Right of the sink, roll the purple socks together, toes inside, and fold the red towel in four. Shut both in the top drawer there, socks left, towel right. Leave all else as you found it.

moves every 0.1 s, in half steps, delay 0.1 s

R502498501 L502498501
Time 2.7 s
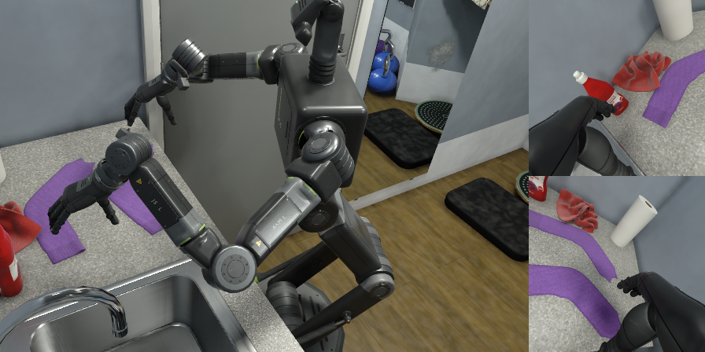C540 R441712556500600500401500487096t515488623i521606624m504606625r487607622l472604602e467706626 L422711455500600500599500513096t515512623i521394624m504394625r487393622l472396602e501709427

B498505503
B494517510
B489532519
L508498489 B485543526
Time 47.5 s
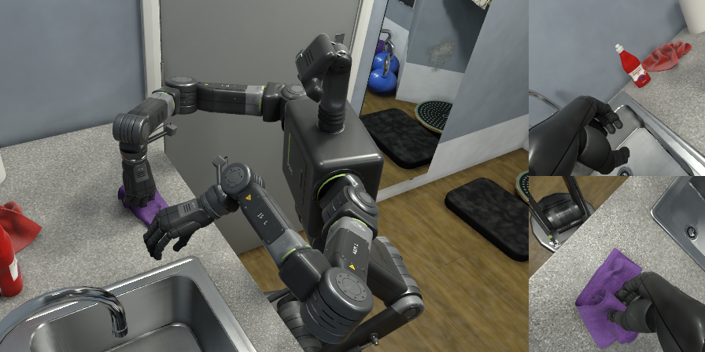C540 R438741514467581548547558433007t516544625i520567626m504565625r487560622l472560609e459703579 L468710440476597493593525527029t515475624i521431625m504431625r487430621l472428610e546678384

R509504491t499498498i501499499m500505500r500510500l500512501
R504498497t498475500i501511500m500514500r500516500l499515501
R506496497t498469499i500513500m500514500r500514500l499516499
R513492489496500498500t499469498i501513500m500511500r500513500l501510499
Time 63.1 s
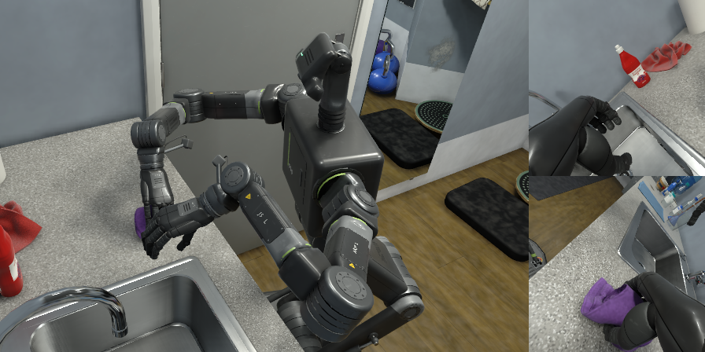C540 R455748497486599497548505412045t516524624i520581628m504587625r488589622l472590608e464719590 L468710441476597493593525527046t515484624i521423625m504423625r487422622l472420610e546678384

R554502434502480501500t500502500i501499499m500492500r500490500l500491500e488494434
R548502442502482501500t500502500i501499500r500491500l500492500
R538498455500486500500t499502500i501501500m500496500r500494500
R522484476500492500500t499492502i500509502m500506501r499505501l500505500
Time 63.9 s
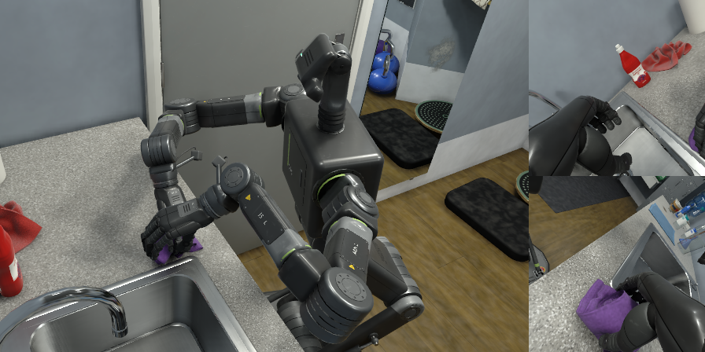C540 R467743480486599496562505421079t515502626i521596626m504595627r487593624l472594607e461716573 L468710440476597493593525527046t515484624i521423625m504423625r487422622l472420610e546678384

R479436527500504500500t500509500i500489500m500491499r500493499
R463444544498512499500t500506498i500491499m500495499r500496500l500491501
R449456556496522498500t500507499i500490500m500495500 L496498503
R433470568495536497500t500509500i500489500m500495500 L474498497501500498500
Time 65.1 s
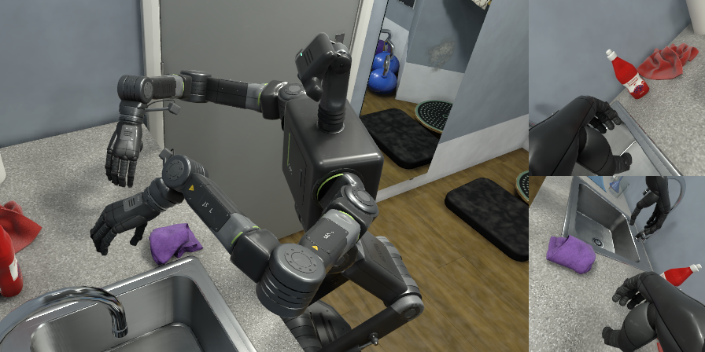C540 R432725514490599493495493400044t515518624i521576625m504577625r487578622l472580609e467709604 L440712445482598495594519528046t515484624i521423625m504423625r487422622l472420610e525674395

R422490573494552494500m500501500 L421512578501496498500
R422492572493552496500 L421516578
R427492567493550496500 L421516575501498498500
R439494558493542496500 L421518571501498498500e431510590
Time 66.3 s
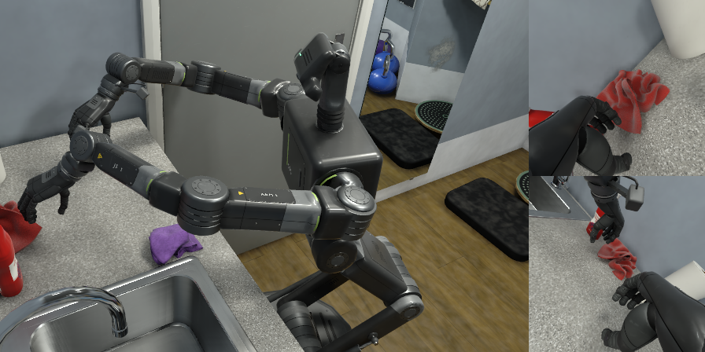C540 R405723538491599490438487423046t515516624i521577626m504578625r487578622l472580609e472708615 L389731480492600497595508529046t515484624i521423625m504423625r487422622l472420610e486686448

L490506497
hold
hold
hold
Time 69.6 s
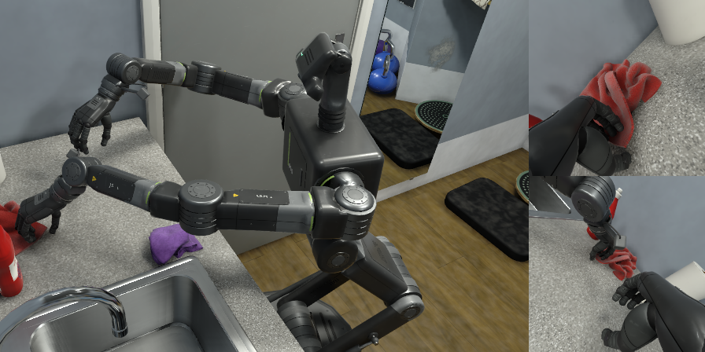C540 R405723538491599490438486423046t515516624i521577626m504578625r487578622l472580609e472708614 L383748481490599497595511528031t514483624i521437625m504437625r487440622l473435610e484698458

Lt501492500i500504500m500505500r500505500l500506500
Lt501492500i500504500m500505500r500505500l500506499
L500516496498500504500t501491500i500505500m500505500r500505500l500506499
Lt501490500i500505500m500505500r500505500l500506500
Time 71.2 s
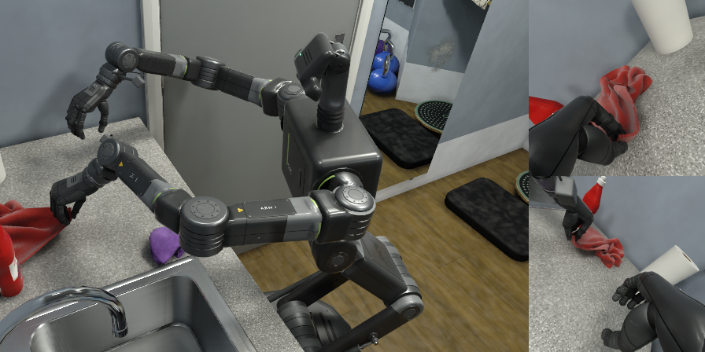C540 R399721553491599490432486428046t515516624i521577626m504578625r487578622l472580609e476706620 L402737487485599496595516526000t515465625i521450626m506451626r487453622l472451609e488692436

L600488522499506502500
L598492526499506502500
R501498498 L596494529
L594498533500504500500e505492491
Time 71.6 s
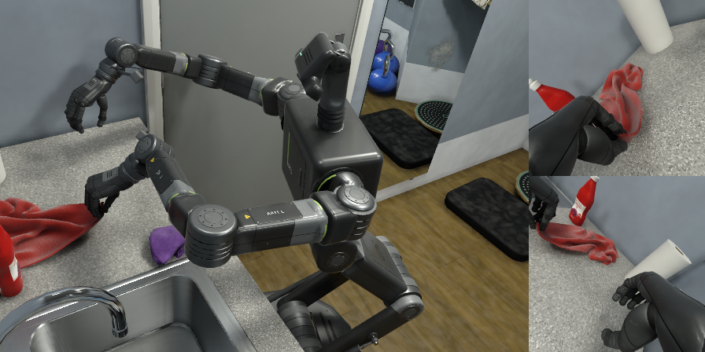C540 R398720557491599490431486429046t515516624i521577626m504578625r487578622l472580609e476705621 L421734491482598496596519522000t515465625i522449626m504451626r487453622l472451609e492688428

L588498532499504502500e502486501
L577500526
L564498521499502502500
L537500511500502500500
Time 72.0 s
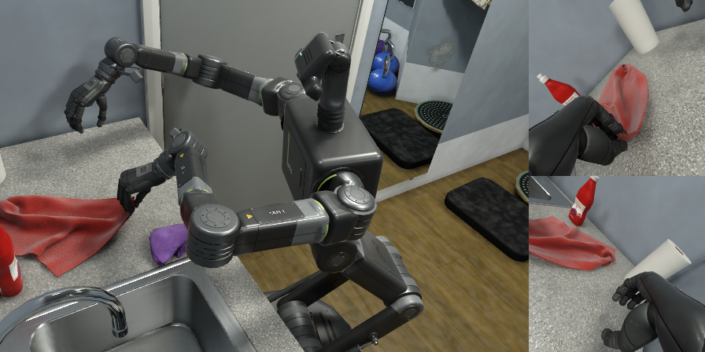C540 R398720557491599490431486429046t515516624i521577626m504578625r487578622l472580609e476705621 L439734497480598496596521519000t515465625i522449626m504451626r487453622l472451609e493686427

hold
hold
hold
hold
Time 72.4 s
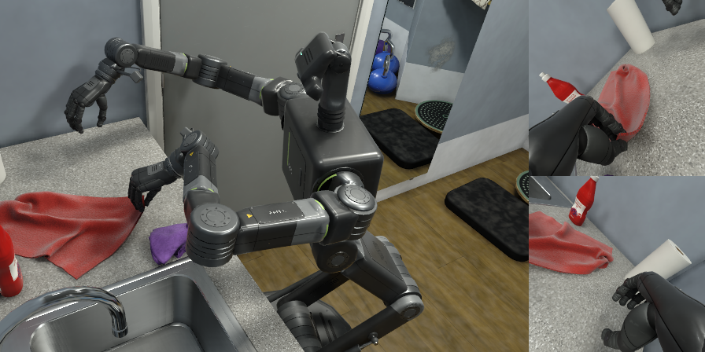C540 R398720557491599490431487429046t515516624i521577626m504578625r487578622l472580609e476705620 L443734499479598496596521519000t515465625i522449626m504451626r487453622l472451609e492686427

hold
hold
R504496497
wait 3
R499506477503494499500
R494514451505486498500
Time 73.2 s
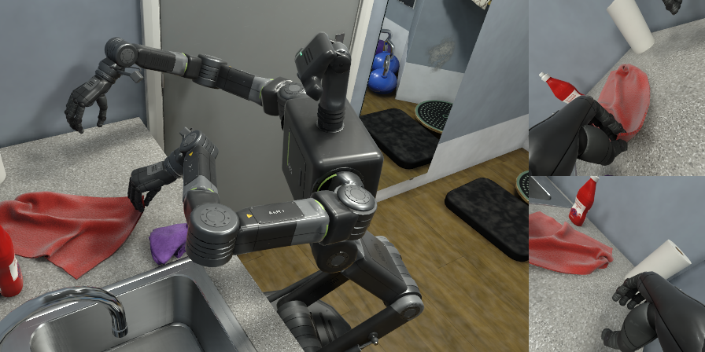C540 R398720557491599490431486429046t515516624i521577626m504578625r487578622l472580609e476705620 L443734499480598496596521519000t515465625i522449626m504451626r487453622l472451609e492686427

R490524426505478498500
R488526416506474497500
R489532407506472497500
R489530403506470497500
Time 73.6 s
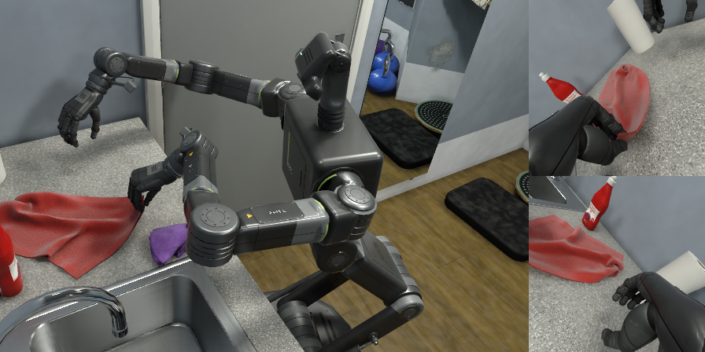C540 R396725545494600493441490419046t515516624i521577626m504578625r487578622l472580609e470706610 L443734499480598496596521519000t515465625i522449626m504451626r487453622l472451609e492686427

R489532403506470497500
R488528409506474497500
R489526424506478497500
R492518439505482498500
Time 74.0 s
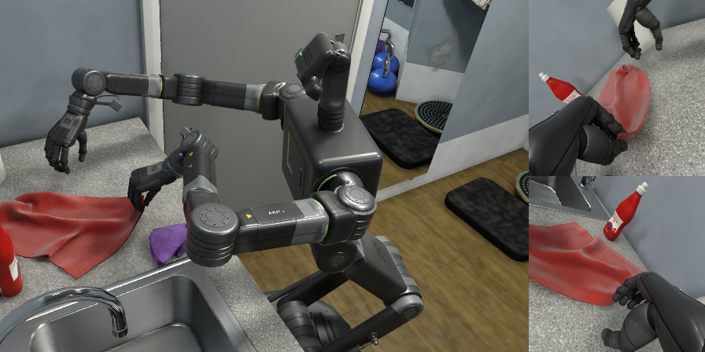C540 R393732526499600496459496409046t515516624i521577626m504578625r487578622l472580609e462707592 L443734499480598496596521519000t515465625i522449626m504451626r487453622l472451609e492686427

R498508465
R500502487502496501500
R502498501
hold
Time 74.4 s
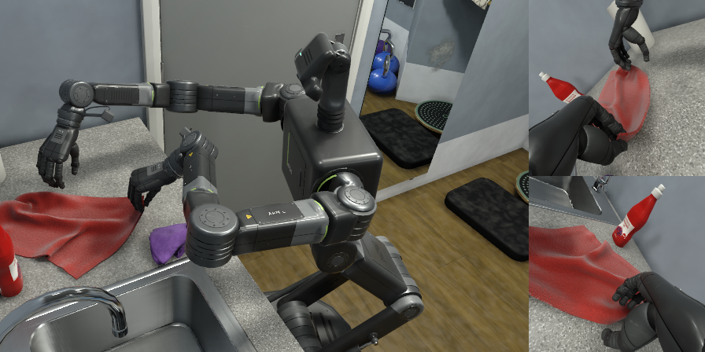C540 R391735517500600499467499406046t515516624i521577626m504578625r487578622l472580609e460705581 L443734499480598496596521519000t515465625i522449626m504451626r487453622l472451609e492686427

hold
R502516496497494501500
R501534494495490502500
R500548491493488501500
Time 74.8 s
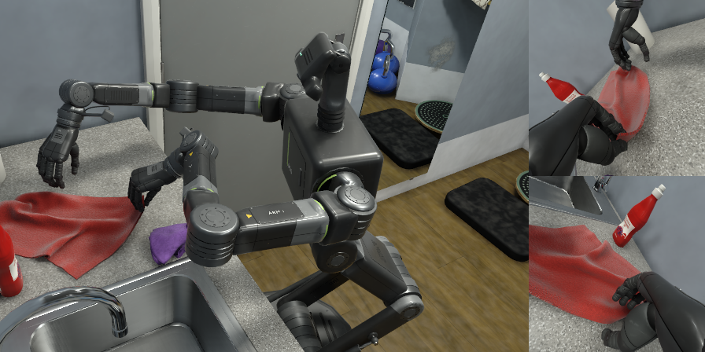C540 R391736517499600499468498405046t515516624i521577626m504578625r487578622l472580609e460706581 L443734499480598496596521519000t515465625i522449626m504451626r487453622l472451609e492686427

R499548490495488502500
R499546490496490503500
R500538491496492503500e500514491
R503526495
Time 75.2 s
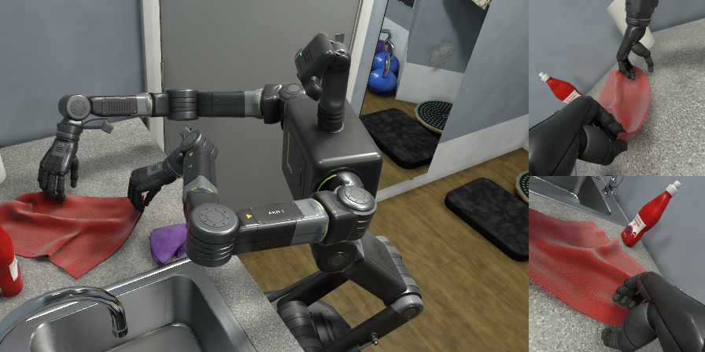C540 R390746515499600495476494403046t515516624i521577626m504578625r487578622l472580609e460711579 L443734499480598496596521519000t515465625i522449626m504451626r487453622l472451609e492686427

R501516498t500503500i500497500m500497500r500497500l500497500
R503512499t500505500i500495500m500495500r500494500l500494500
Ri500495500m500495500
R501512498498500499500i500494500m500495500r500494500l500494500
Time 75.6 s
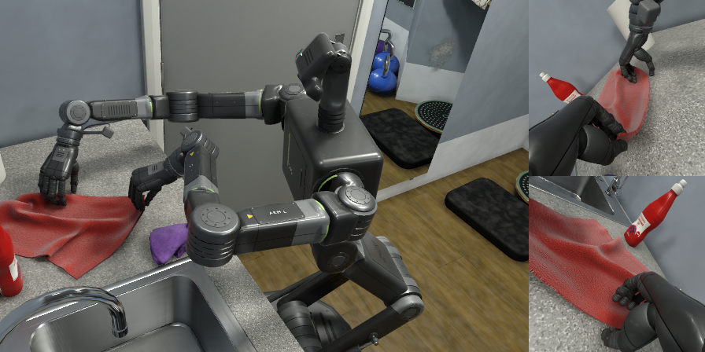C540 R390748515498600494478493403044t515516624i521575626m504575625r487576622l472577609e460712578 L443734499479598496596521519000t515465625i522449626m504451626r487453622l472451609e492687427

Rt500505500i500494500m500495500r500494500l500495500
R503512499497500501500i500494500m500495500r500494500l500495500
R503514499497500501500t500501500i500494500m500495500r500494500l500495500
R503514499496500500500i500494500m500495500r500494500l500495500
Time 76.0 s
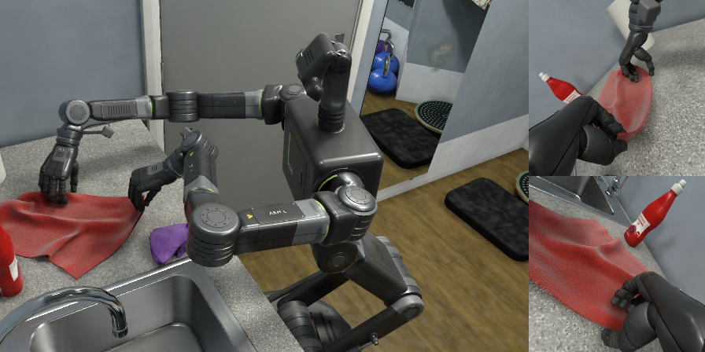C540 R390748515498600493478493403037t515516624i521568626m504569625r487568622l472570609e460712578 L443734499480598496596521519000t515465625i522449626m504451626r487453622l472451609e492687427

Ri500494500m500495500r500494499l501495500
Ri500494500m500495500r500494499l501495500
R502514501497500501500i500494500m500495500r500494500l500495500
Ri500493500m500495500r500495500l500495500
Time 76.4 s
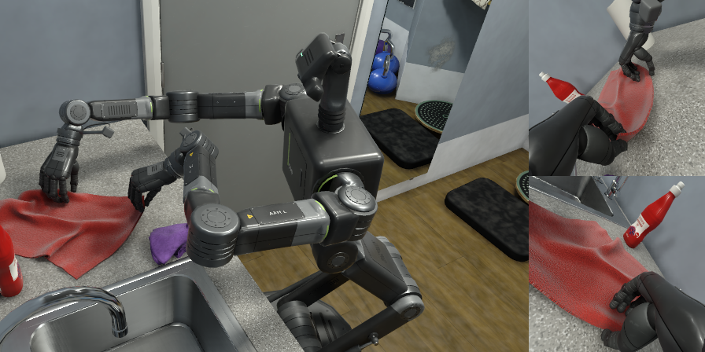C540 R390748515498600492478491403032t515515624i521561626m504563625r487561621l473564609e460712578 L443734499480598496596521519000t515465625i522449626m504451626r487453622l472451609e492687427

R504516502496500500500i500493499m500495500r500495500l500495500
Ri500493499m500495500r500494500l500495500
Ri500494499m500495500r500495500l500495500
R503516499497500501500i500495499m500495500r500494500l500495500
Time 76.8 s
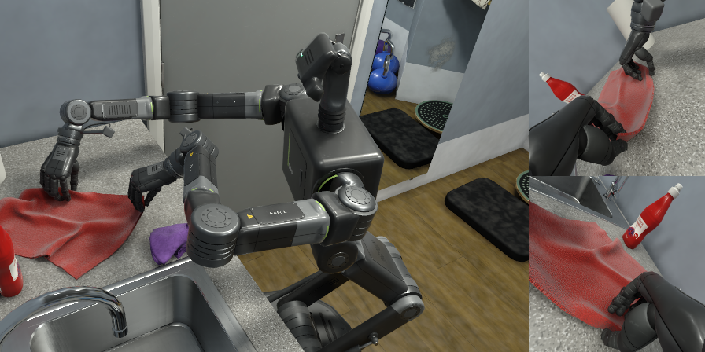C540 R390748515498599490478490403024t515516624i521553625m504557625r487554622l472558609e460713579 L443734499480598496596521519000t515465625i522449626m504451626r487453622l472451609e492687427

Ri500496499m500495500r500494500l500495500
Rm500495500l500495500
Ri500498500m500495500l500496500
R503510499t500515499i500498499m500498499
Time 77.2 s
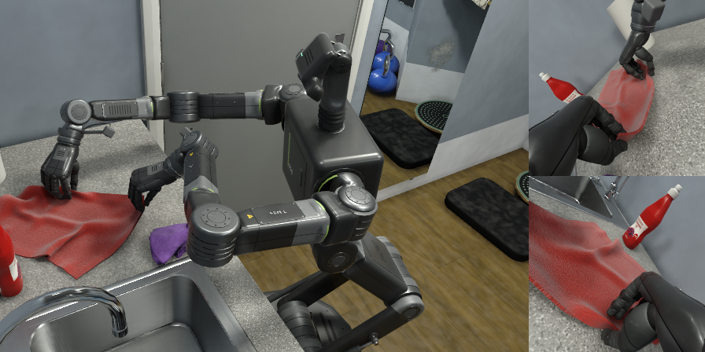C540 R390748515497599490478489403018t515516624i521548624m504551625r487548622l472551609e461713579 L443734499480598496596521519000t515465625i522449626m504451626r487453622l472451609e492687427

R504502502497502501500t502533492i499489495m500494496
R503486506497504501500t504548483i498481490m501490494 L501494503
R504462514497508501500t505543479i497480488m501488493 L502488505
R508440523500512500500m502487494 L504484509
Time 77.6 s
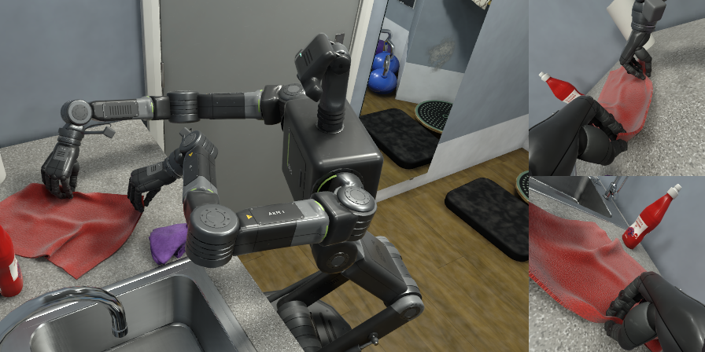C540 R390748515497599489477489403002t516529623i522545624m503548624r487547622l472549609e461714581 L443734499480598496596521519000t515465625i522449626m504451626r487453622l472451609e492687427

R510428528500516500500t505541479i497478487 L506482510
R511424533500518500500 L505478512
R510422540500522500500t505541479m501488493 L502474513
R513426548499526502500i497477487e512472557 L499470515499500502500
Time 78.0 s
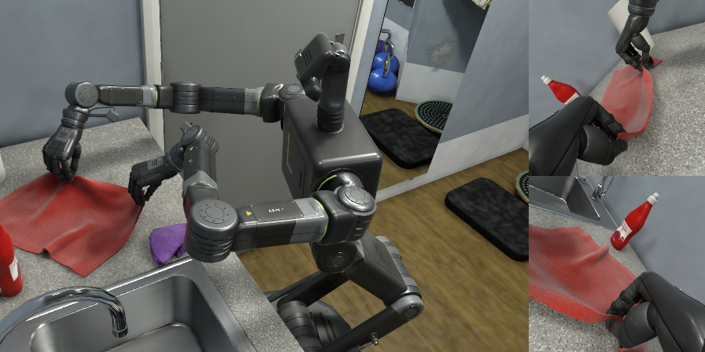C540 R391735521496599489468489406000t515532623i521546624m504546625r487547622l472549609e462710589 L443731501480598496596521519000t515465625i522449626m504451626r487453622l472451609e492685429

R514430553496530503500t506541478e518474564 L499468518
R519434558495532502500t506541478 L500464521500500504500
R520440559495534502500t506542478 L501464519
R518448551494530503500 L500468516500500504500
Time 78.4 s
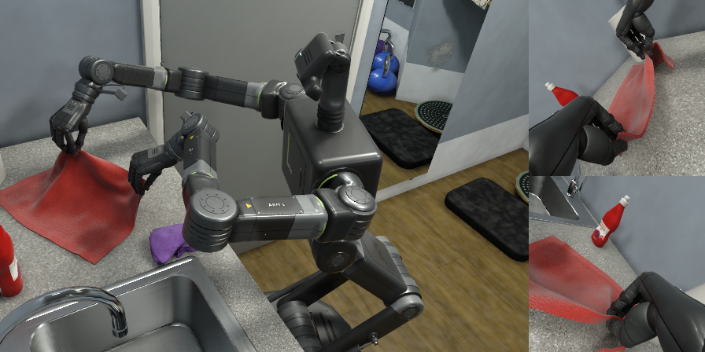C540 R394721531493599488449486415000t515532623i521546624m504547625r487547622l472549609e465705601 L443725505478598496596522519000t515465625i522449626m504451626r487453622l472451609e491682433

R515460540496524503500 L501474512e500480513
R509476521499514502500 L502486505
hold
hold
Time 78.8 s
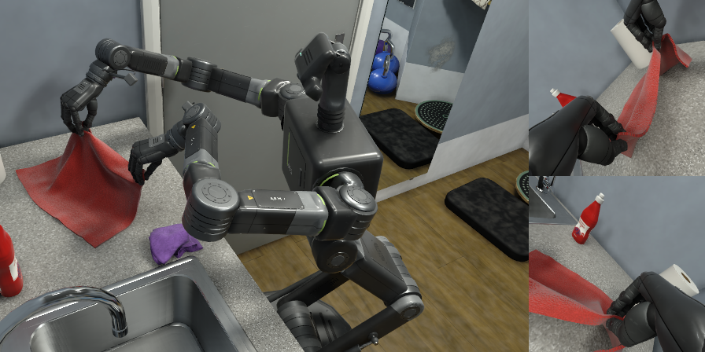C540 R396713540489599487436483425000t515533623i521547625m504547625r487547622l472549609e469703610 L442720508477597496595524519000t515465625i522449626m504451626r487453622l472451609e491678436

hold
hold
hold
hold
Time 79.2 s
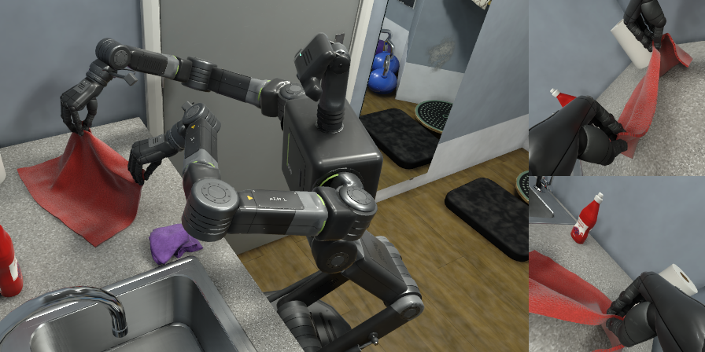C540 R396713540489599487435483426000t515533623i521547625m504547625r487547622l472549609e469703610 L442720508477597496595524519000t515465625i522449626m504451626r487453622l472451609e491678436

hold
R496516507501494498500 L497506505
R490536518505486496500 L493514512501500498500
R489554524507482495500 L491524516500500496500
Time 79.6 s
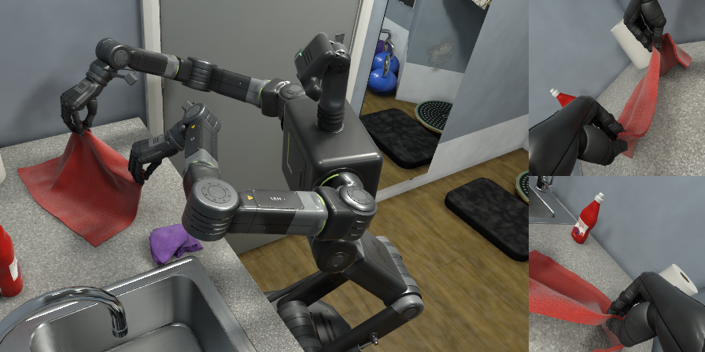C540 R396714540489599487436483425000t515533623i521547625m504547625r487547622l472549609e469703610 L442720508477597496595524519000t515465625i522449626m504451626r487453622l472451609e490678436

R494560519507480495500 L495526513500500496500
R506564506506484497500 L506528501
R520560488504488497500 L519526485501500498500
R536556472e511524513 L532522467
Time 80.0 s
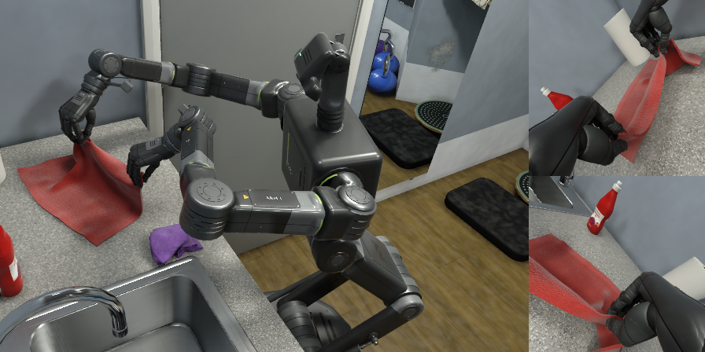C540 R395726544494599491446489417000t515533623i521547625m504547625r487547622l472549609e469708609 L441726511479598496596521519000t515465625i522449626m504451626r487453622l472451609e489681439

R547550459500500500500 L539518462
R556546455500506500500 L539516462
R558544456500510500500 L535514469
R557540462500512500500 L527510476
